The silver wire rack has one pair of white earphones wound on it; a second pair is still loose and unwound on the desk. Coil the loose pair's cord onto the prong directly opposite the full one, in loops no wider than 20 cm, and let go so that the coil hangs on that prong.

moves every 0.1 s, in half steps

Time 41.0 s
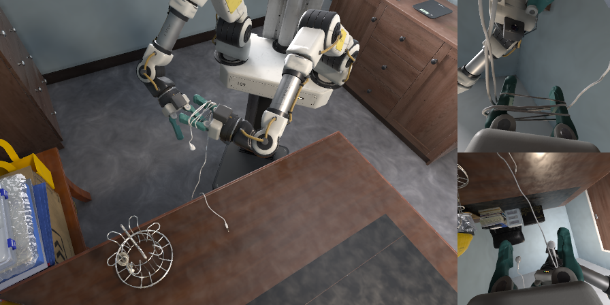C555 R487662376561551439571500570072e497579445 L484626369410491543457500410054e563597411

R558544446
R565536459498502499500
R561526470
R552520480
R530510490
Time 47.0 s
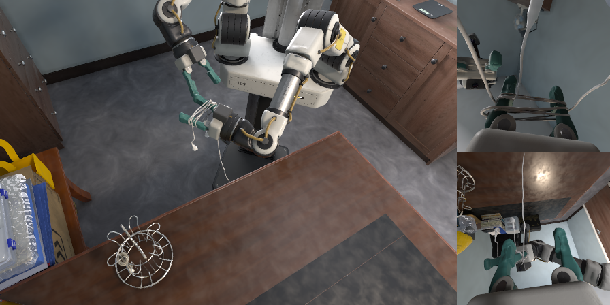C555 R493635391551569449571500570062e510570477 L484626369410491543457500410054e562597411

R455594463482500482500
R457590464480502483503
R464572473483502487500
R477550480488502490500
R488526490
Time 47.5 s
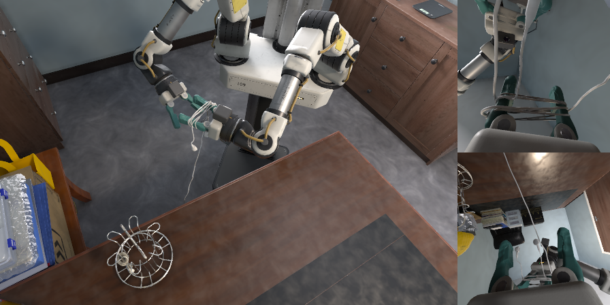C555 R483656383559554440571500570072e504577445 L484626369410491543457500410054e563597411

hold
hold
hold
hold
hold
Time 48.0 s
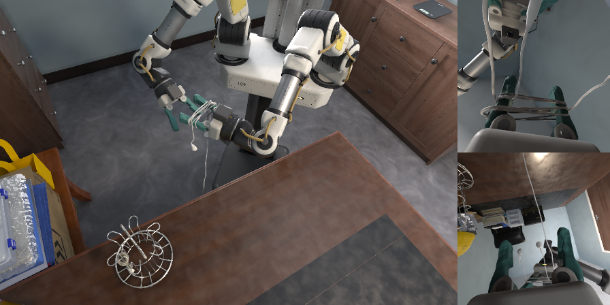C555 R482657382559553439571500570072e503578444 L484626369410491543457500410054e563597411

hold
hold
hold
hold
hold
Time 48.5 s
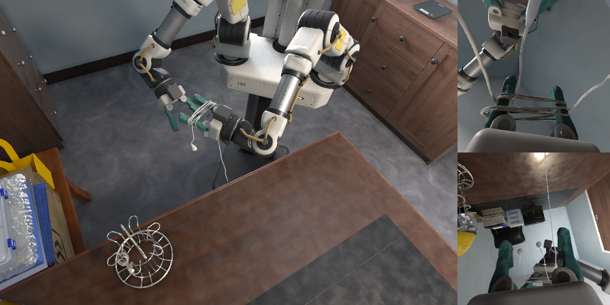C555 R482657382559553439571500570072e504578444 L484626369410491543457500410054e563597411

hold
hold
hold
hold
hold
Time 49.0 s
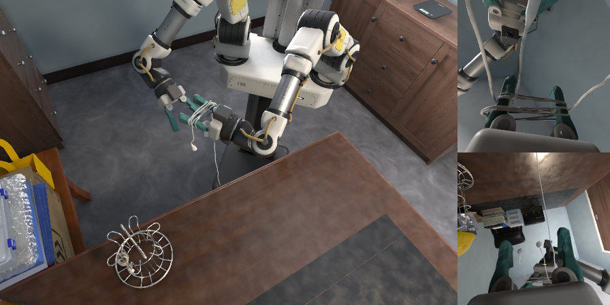C555 R482657382559553439571500570072e504578444 L484626369410491543457500410054e563597411

hold
hold
hold
hold
hold
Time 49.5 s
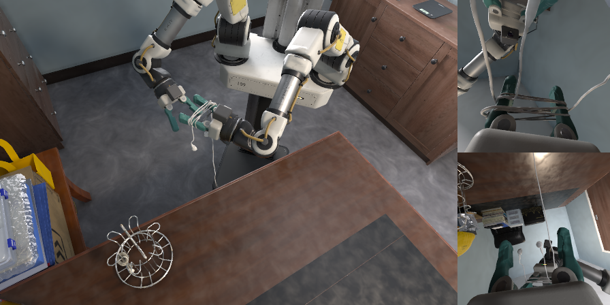C555 R482657382559553440571500570072e504578444 L484626369410491543457500410054e563597411

hold
hold
hold
hold
hold
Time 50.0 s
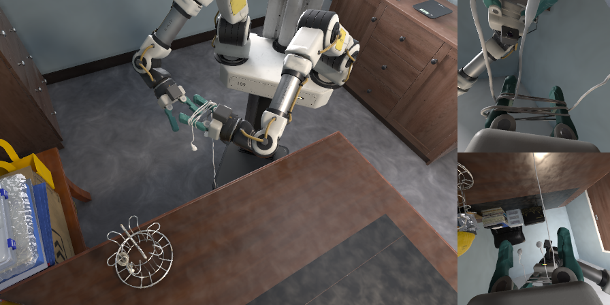C555 R482657382559553440571500570072e504578444 L484626369410491543457500410054e563597411

hold
hold
hold
hold
hold
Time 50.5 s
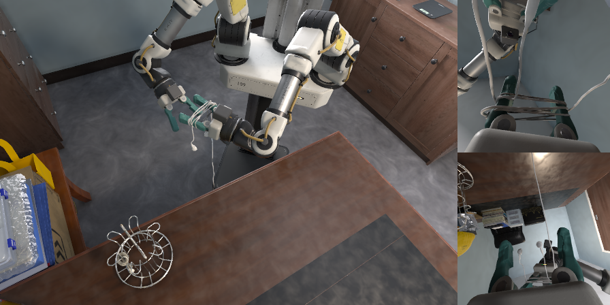C555 R482657382559553440571500570072e504578444 L484626369410491543457500410054e563597411

hold
hold
hold
hold
hold
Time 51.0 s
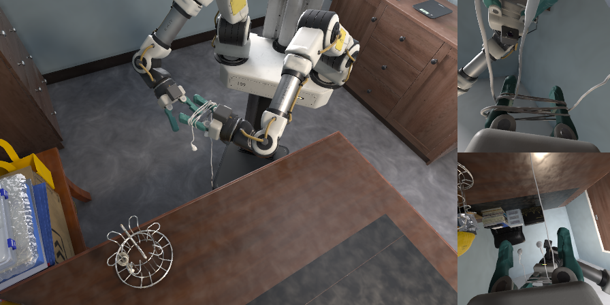C555 R482657382559553439571500570072e504578444 L484626369410491543457500410054e563597411

hold
hold
hold
hold
R521510492498500499500
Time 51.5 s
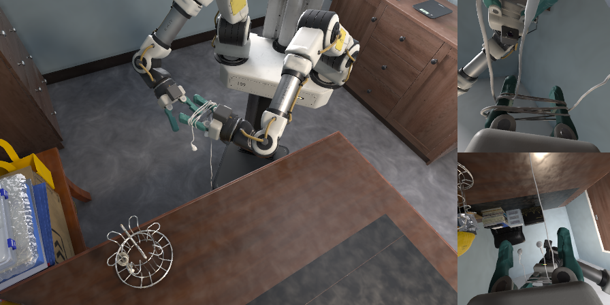C555 R482657382559553439571500570072e504578444 L484626369410491543457500410054e563597411

R540524479
R555536469497500497500
R563542463497500497500
R569540465497500497500
R571532467
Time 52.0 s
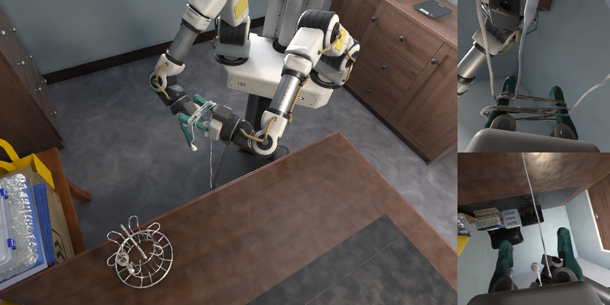C555 R496666374561550439571500570072e506581438 L484626369410491543457500410054e563597411

R562524475 L503498503
R549520482
R528510490
R511502497
hold
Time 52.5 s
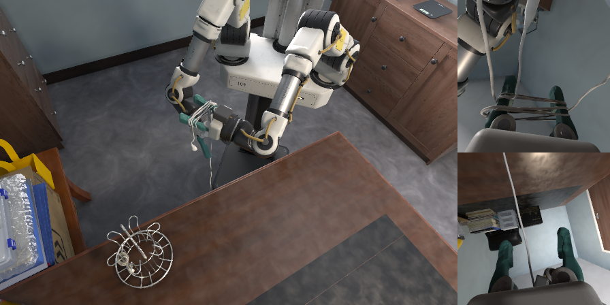C555 R506671369561550438571500570072e509582435 L484626369410491543457500410054e563597411

R501498502500500500460
R501498502500500500460
R502498501500500500460
hold
hold
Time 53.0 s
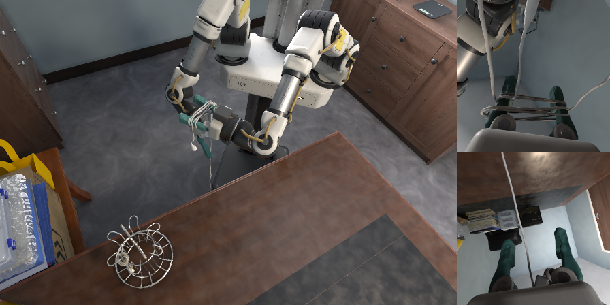C555 R506671369561550438571500570053e509582435 L484626369410491543457500410054e563597411

R501498502499500502460
R501498502499500502468
hold
hold
hold
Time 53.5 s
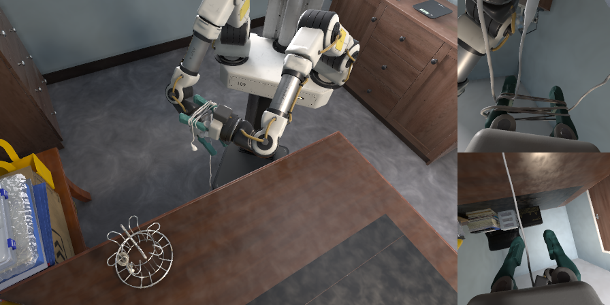C555 R506671369561550438571500570027e509582435 L484626369410491543457500410054e563597411

hold
hold
R497498497
R469496472495500494500
R440494442492500491500
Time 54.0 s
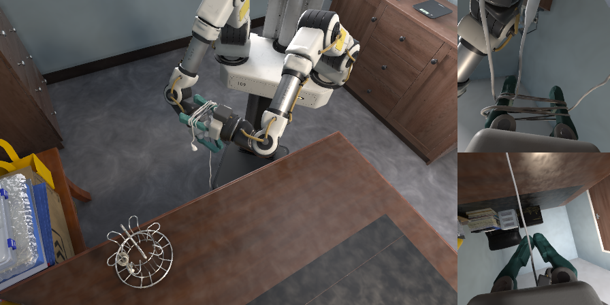C555 R503670367561549438571500570000e508584433 L484626369410491543457500410054e563597411

R429488422492500491500
R434480413492502493500
R447466411493502494500 L505498506
R460454413495502496500 L507496511
R467442415 L508496515
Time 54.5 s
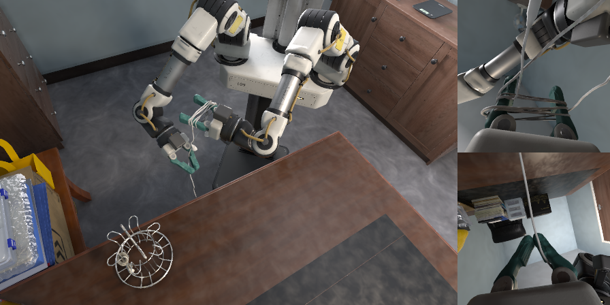C555 R487664345564541436571500570000e500595423 L484626369410491543457500410054e563596411

R470432418498502499500 L509498517
R471420424 L509498517
R473412436 L510498516
R479402446 L509498513
R483396459
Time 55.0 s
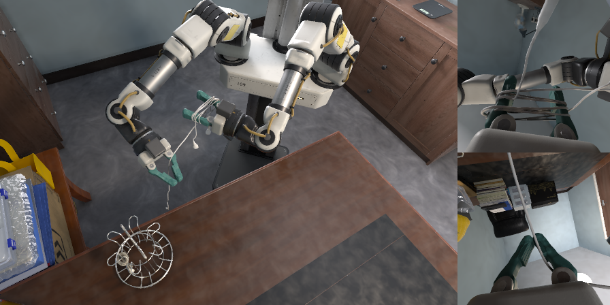C555 R480644327564541435571500570000e495602419 L486626373410491543457500410054e564593414

R489392474499502502500 L505498506
R493386488503502505500
R500388506510500509500 L504498499
R506392523512500514500 L508498494
R511398541516500517500 L517498484
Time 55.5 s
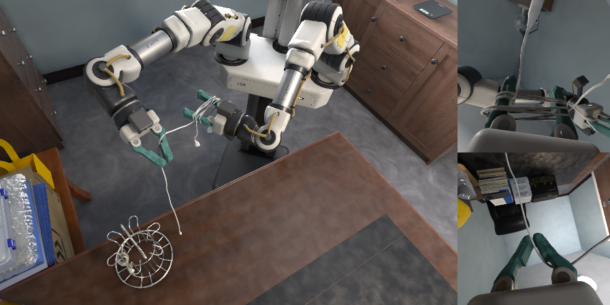C555 R478617325561549438571500570000e493601421 L486626372410491543457500410054e564594413

R514404557519500520500 L528498475
R520418573521500521500 L535498467
R525432583521500521500 L538498463
R537452593520500518500 L534498471
R546472597516500515500 L524498484
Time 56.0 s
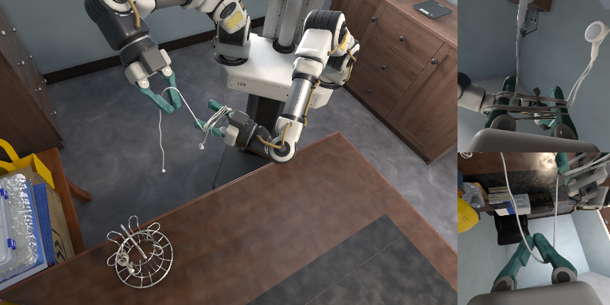C555 R482598343550569447572500569000e502587430 L494626364410491543457500410054e566596409

R555492600512498510500 L514498496
R560512600508498507500
R555532596
R548548592
R543562586
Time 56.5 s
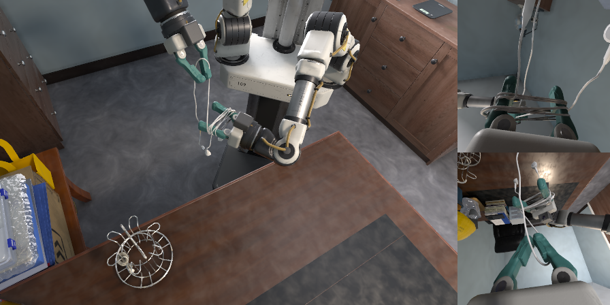C555 R496602366547574451572501569000e512571460 L495626363410491543457500410054e566596408

R541572579 L497498503
R534578569 L480498511
R525578556 L463498520
R516572536 L451500525
R513564519502498501522 L448500526
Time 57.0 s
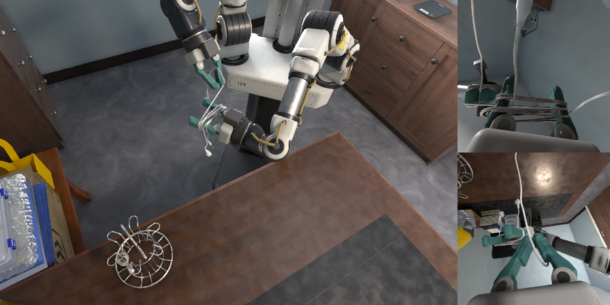C555 R503622381547574451572500570000e507570479 L488626367410491543457500410054e564597410

R510538507 L466498517
R506514502
hold
R503496503500500500505
R501488511 L503498503
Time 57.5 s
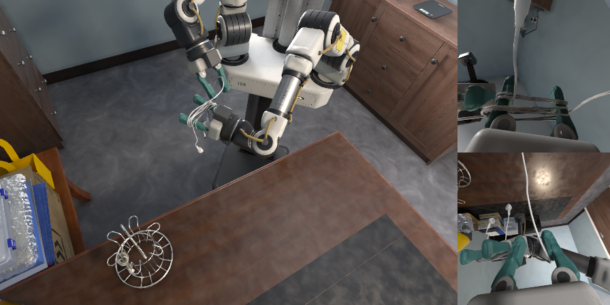C555 R504627382547574452571500570027e507570479 L484626369410491543457500410054e563597411

R497480522500500500515e507502519
R488480540e512502531
R476492551500500500513e515502532
R464526543497500497500e515500507
R453562523492500491508e508496467
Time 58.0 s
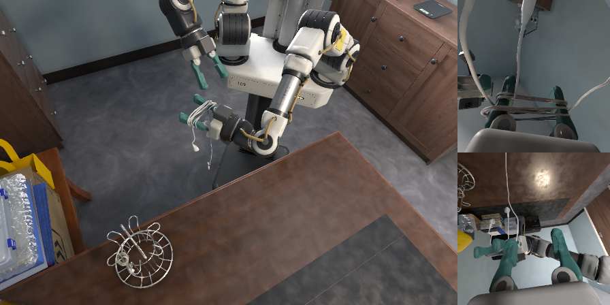C555 R499626391547573451572500570054e509571485 L484626369410491543457500410054e563597411

R451586496488498486500
R454594473484500483507
R455594463482500484500
R457590464481502486503
R463574472485502487500
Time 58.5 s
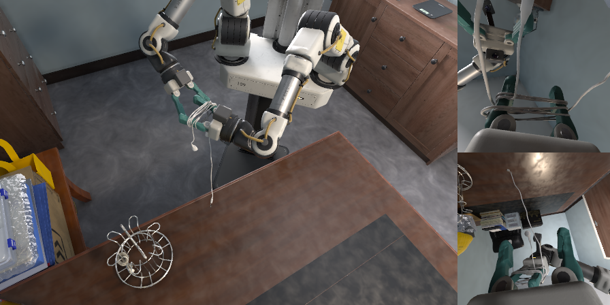C555 R486650385557559443571500571072e508573454 L484626368410491543457500410054e563597411

R475552480488502490500
R488526490
hold
hold
hold
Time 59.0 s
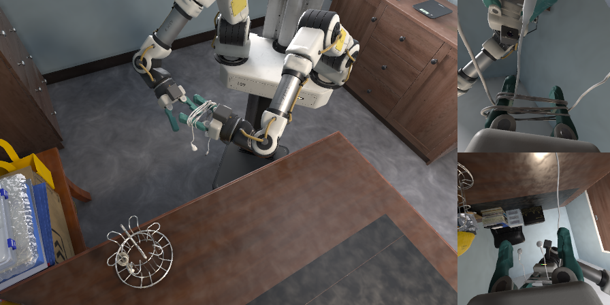C555 R483657383559553439571500570072e505578443 L484626369410491543457500410054e563597411

R502498501
hold
hold
hold
hold
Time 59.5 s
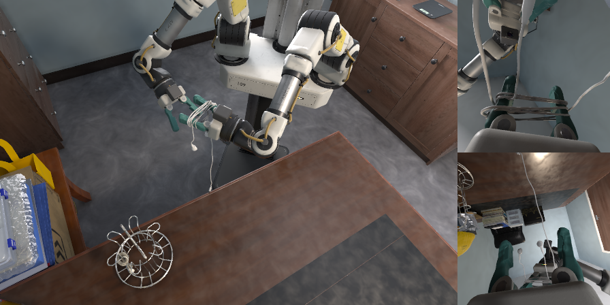C555 R482657382559553439571500570072e505578443 L484626369410491543457500410054e563597411

hold
hold
hold
hold
hold
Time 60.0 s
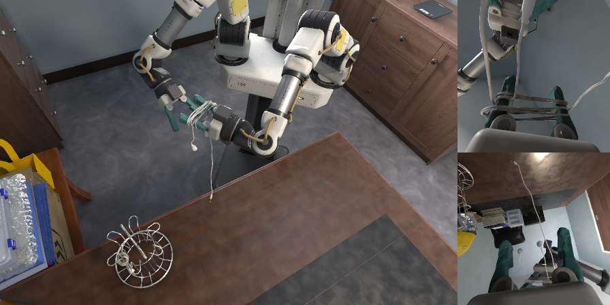C555 R482657382559553439571500570072e505578443 L484626369410491543457500410054e563597411

hold
hold
hold
hold
hold
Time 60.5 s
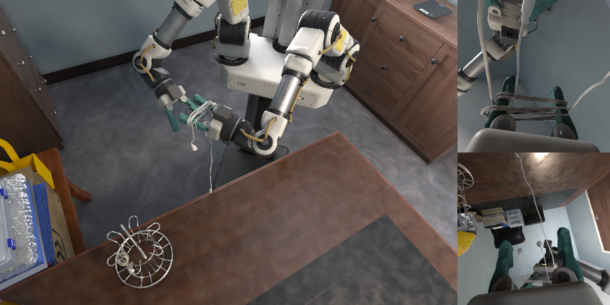C555 R482657382559553439571500570072e505578443 L484626369410491543457500410054e563597411

hold
hold
hold
hold
hold
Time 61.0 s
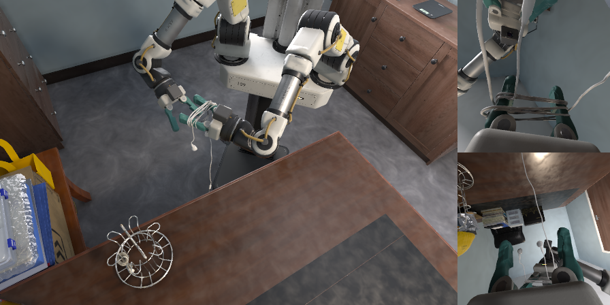C555 R482657382559553439571500570072e505578443 L484626369410491543457500410054e563597411

hold
hold
hold
hold
hold
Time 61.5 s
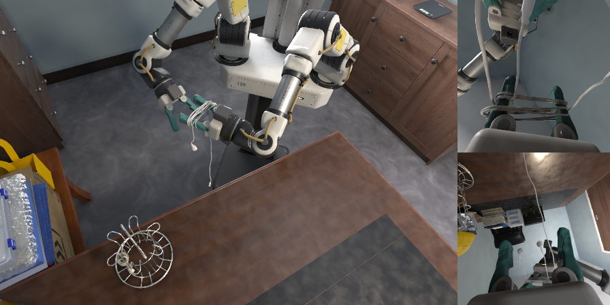C555 R482657382559553439571500570072e505578443 L484626369410491543457500410054e563597411

hold
hold
hold
R520510489498500499500
R540522479497500497500
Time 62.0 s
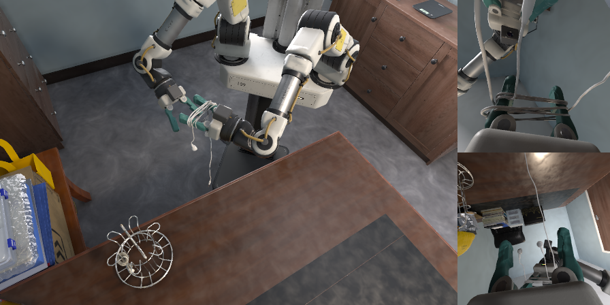C555 R483658382559553439571500570072e505578442 L484626369410491543457500410054e563597411

R558534467497500497500
R565538463497500497500
R570538463
R570534469
R562526475
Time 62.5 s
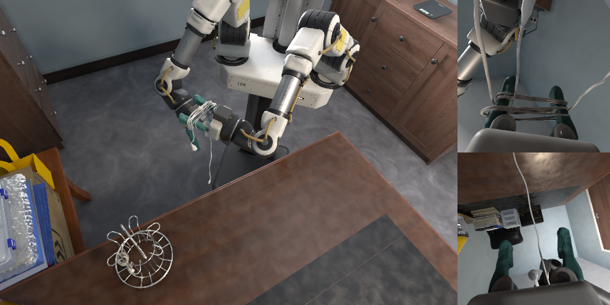C555 R499667372561550438571500570072e508581436 L484626369410491543457500410054e563597411

R549518482
R530508490
hold
hold
R501498502500500500460
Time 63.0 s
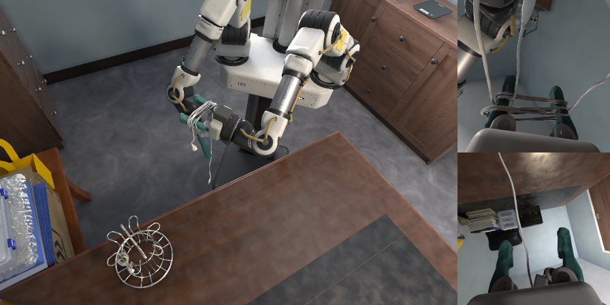C555 R506670369561550438571500570072e510582435 L484626369410491543457500410054e563597411

R502498501500500500460
R502498501500500500460
hold
R501498502500500500460
R501498502500500500465
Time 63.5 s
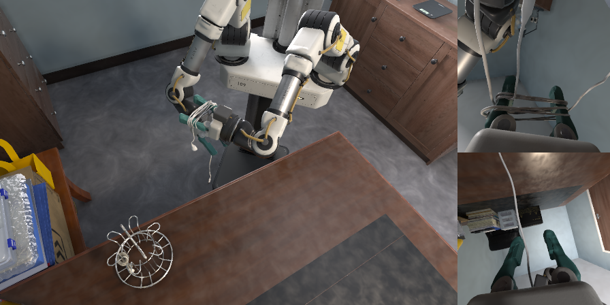C555 R506670369561550438571500570032e510582435 L484626369410491543457500410054e563597411

hold
hold
hold
hold
R497498497498500499500
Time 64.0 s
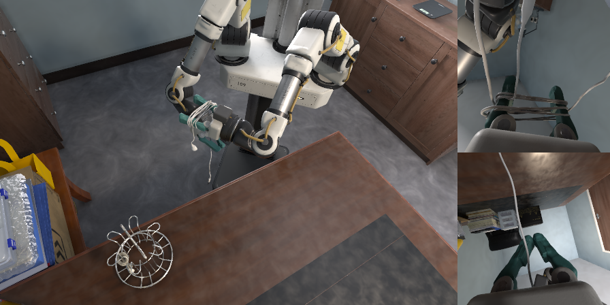C555 R506670369561550438571500570000e510582435 L484626369410491543457500410054e563597411

R467496469495500496500
R436494441492500493500
R426488419492500491500
R433480411492500491500
R449464407493502494500 L503498505
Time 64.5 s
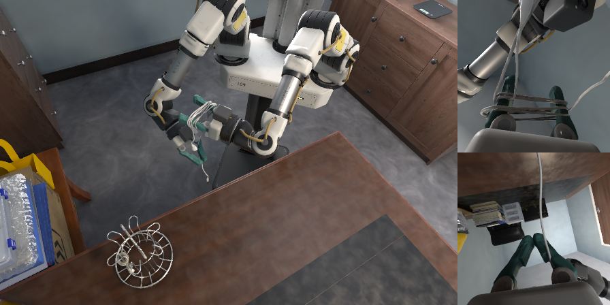C555 R492668354564543436571499571000e503592425 L484626368410491543457500410054e563597411

R459450408495502496500 L506496508
R467436415 L507496511
R469424422 L507498512
R473412431 L507498512
R477400439 L507498511
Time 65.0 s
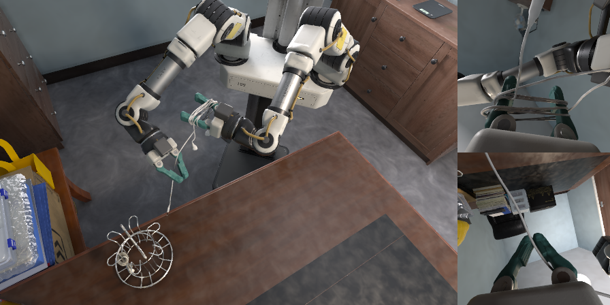C555 R482652332565541436571499571000e498600420 L485626370410491543457500410054e563595412

R482392451 L506498508
R486388464 L505498506
R491386483503502505500
R496384499508502509500 L504498501
R504386520512500514500 L507498496
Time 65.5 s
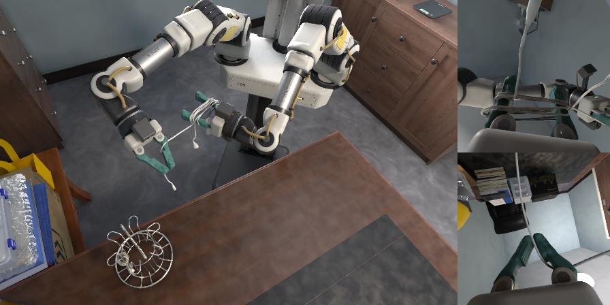C555 R478624324563545436571500570000e494601420 L485626371410491543457500410054e564595412

R509392538518500518500 L516498490
R514400558521500521500 L534498479
R519412575522500523500 L547498468
R527432590522500523500 L547498468
R536452601521500521500 L539498476
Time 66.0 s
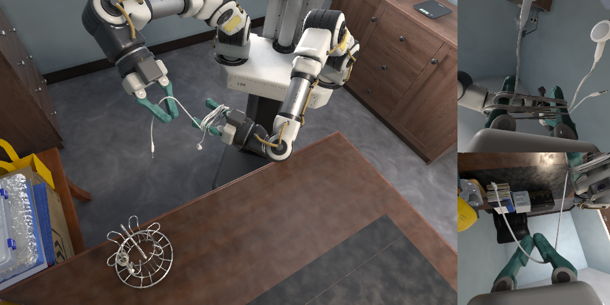C555 R481600339552566446572500570000e500590428 L493626365410491543457500410054e566596409

R553478602516500515500 L522498490
R564500599510498509500 L509498498
R562524600507498506500
R553542600
R545560593
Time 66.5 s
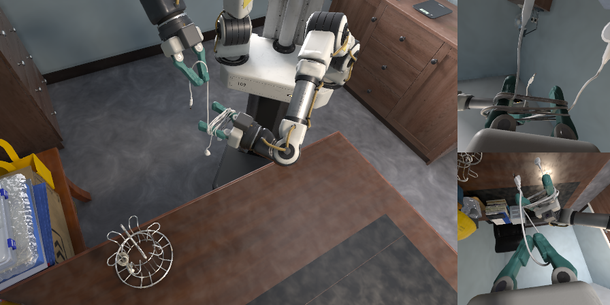C555 R495602364546574451572501569000e513572456 L495626363410491543457500410054e567596408

R541572586 L497498503
R532578572 L483498509
R526578558 L465498519
R520576537 L451498525
R517566520502498501522 L446498526
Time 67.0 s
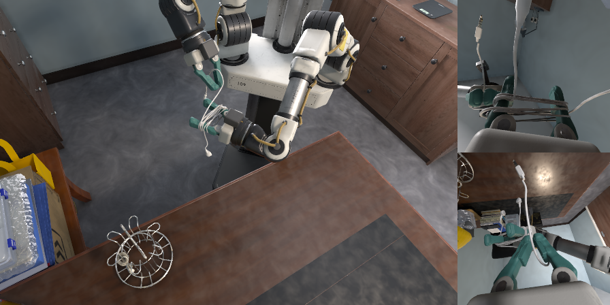C555 R502622380546574452572501570000e506570478 L489626366410491543457500410054e565597409

R510540509 L465500519
R505514504
R503500503500500500500
hold
hold
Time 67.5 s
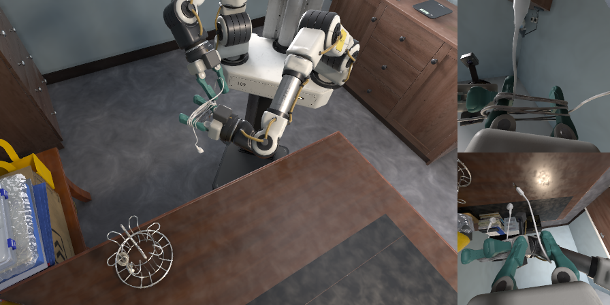C555 R503627381547574452571500570022e506570478 L484626369410491543457500410054e563597410

R501496502500500500505
R501488511 L501498502
R499480523500500500514e499502523
R492480541e504504537
R479486554500500500506e509504540
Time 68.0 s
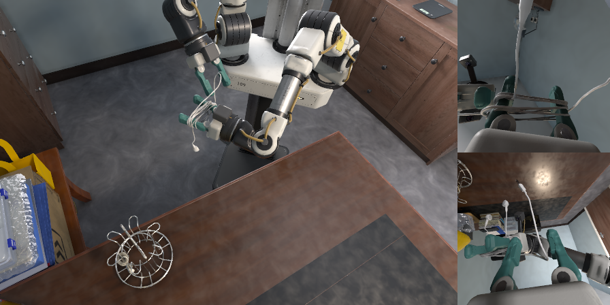C555 R502625385547574452571500570041e506571482 L484626369410491543457500410054e563597410

R457504554e517500520
R439522544500500500497e522496488
R439522523
R452510508
R472500502
